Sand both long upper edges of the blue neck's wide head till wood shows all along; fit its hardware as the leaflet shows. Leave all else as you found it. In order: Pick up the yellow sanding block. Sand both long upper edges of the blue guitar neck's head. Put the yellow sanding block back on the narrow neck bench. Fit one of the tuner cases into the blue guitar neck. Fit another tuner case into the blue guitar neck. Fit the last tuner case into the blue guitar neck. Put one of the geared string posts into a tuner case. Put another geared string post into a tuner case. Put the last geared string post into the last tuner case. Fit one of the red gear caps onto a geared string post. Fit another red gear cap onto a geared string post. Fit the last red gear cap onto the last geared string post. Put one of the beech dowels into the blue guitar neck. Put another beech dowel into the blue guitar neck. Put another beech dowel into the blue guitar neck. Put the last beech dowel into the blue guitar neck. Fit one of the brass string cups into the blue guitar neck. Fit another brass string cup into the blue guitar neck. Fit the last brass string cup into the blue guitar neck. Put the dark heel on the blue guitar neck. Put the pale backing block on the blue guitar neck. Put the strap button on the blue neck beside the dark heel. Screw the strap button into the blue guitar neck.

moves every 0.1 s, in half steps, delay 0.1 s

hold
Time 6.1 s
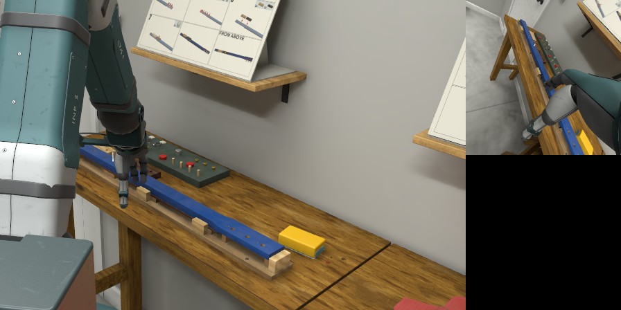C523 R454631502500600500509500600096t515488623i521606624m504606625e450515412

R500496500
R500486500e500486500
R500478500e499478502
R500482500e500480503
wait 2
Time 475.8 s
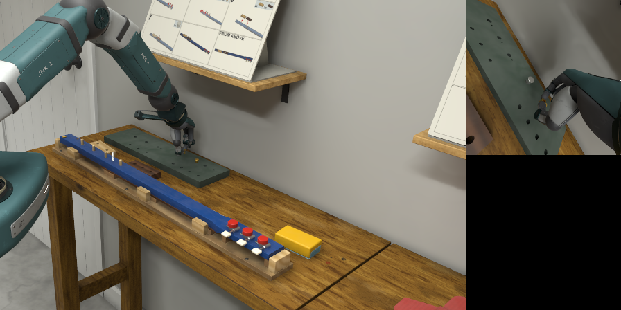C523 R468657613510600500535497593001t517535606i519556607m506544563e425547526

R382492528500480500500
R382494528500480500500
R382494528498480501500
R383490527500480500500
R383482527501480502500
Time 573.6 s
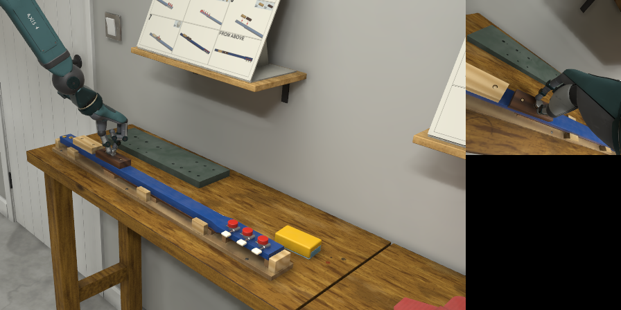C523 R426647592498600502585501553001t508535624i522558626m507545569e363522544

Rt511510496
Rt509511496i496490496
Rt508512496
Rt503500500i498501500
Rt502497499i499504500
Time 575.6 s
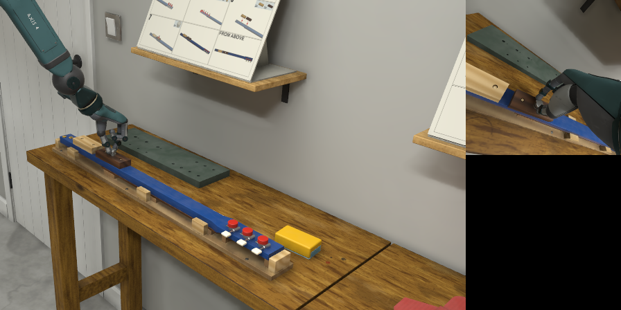C523 R426647592498600502585501553002t509534624i520559625m507545569e363522544

Ri496491496
Rt509512496i498490497
hold
Rt502498500i498502500
Rt502495500i499505500
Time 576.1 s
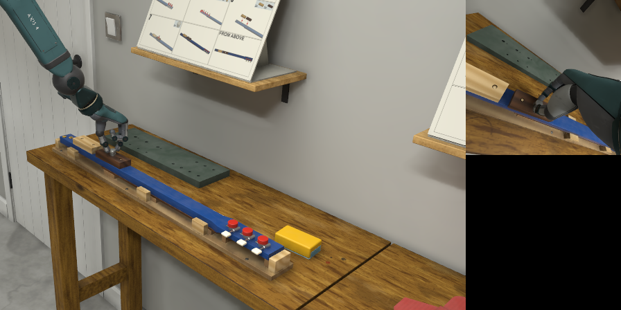C523 R426647592498600502585501553006t516532624i515562626m507545569e363522544

Rt500495500
Rt495497500i504503500
Rt489501500i510499500
Rt486505500i512495500
Rt490507500i510493500
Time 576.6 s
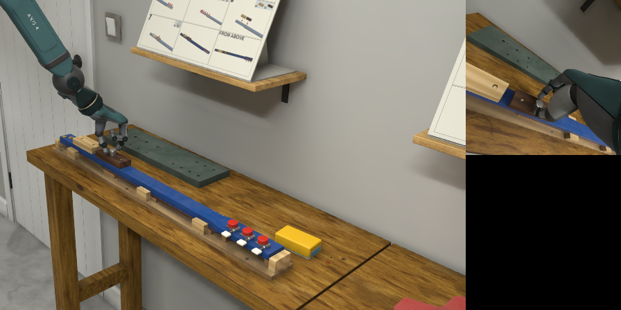C523 R426647592498600502585501553009t507530624i524564626m507545569e363522544

Rt498509499i503492499
Rt505511499i496490498
Rt509512498i494488496
Rt510507499i496492498
Ri497494498
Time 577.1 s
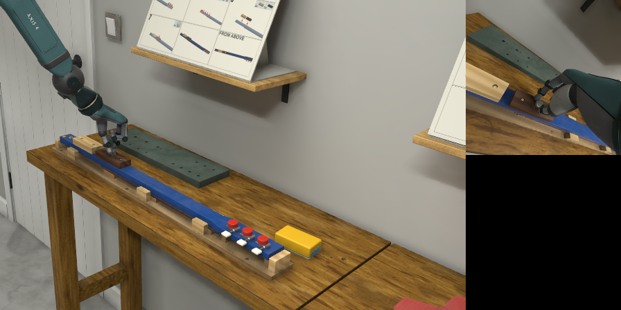C523 R426647592498600502585501553000t505537624i526555625m507545569e363522544

Rt510507498i496494497
Rt510508498i495493497
Rt510508497i495493496
Rt510509496i495492496
Rt510511496i496491496
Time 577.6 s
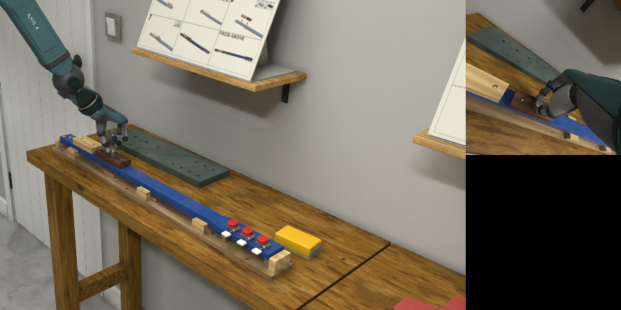C523 R426647592498600502585501553003t511534624i519560625m507545569e363522544

Rt509512496i497490497
hold
Rt503499500i498501500
Rt502496500i499504500
Rt501495500i499505500
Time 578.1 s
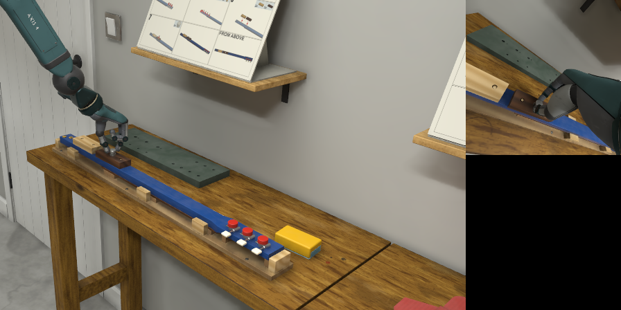C523 R426647592498600502585501553008t516531624i515563626m507545569e363522544

Rt497497500i502503500
Rt491500500i508500500
Rt487504500i512496500
Rt488506500i512494500
Rt495507499i506493499
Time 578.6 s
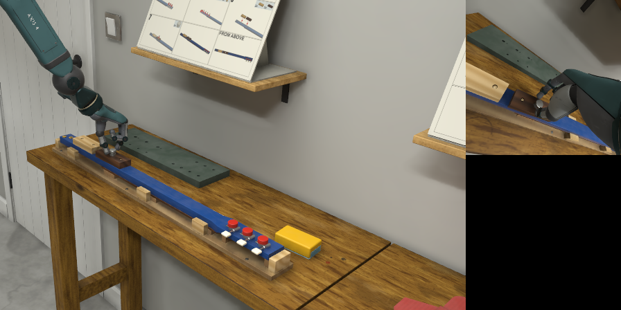C523 R426647592498600502585501553005t503533625i528561626m507545569e363522544

Rt503510499i499491498
Rt508512498i494488497
Rt510508499
Ri496494498
Rt509507498i496494497
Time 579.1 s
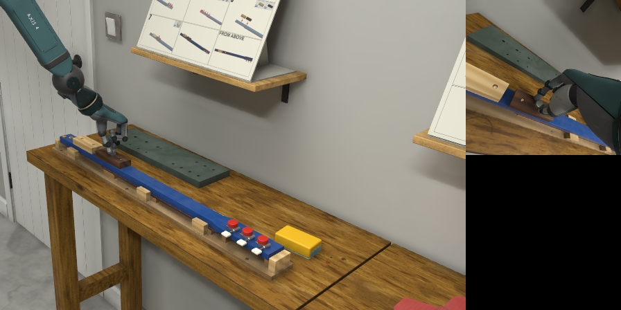C523 R426647592498600502585501553000t505537624i525556625m507545569e363522544

Rt510507498i496494497
Rt510508497i495493496
Rt511509497
Ri496491497
Rt509511496i496490497
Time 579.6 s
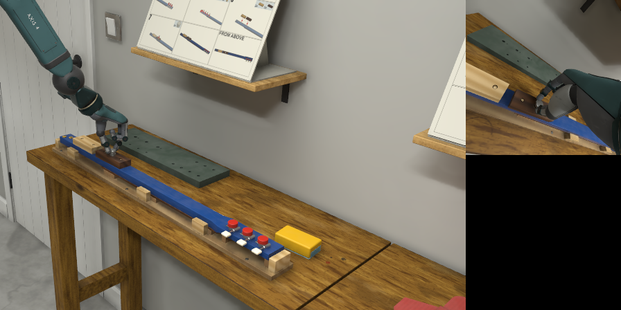C523 R426647592498600502585501553003t511534624i520559625m507545569e363522544

Rt508512496i498490497
Rt504500500i498501500
Rt502497500i499503500
Rt501495500i499505500
Rt499496499i500504499
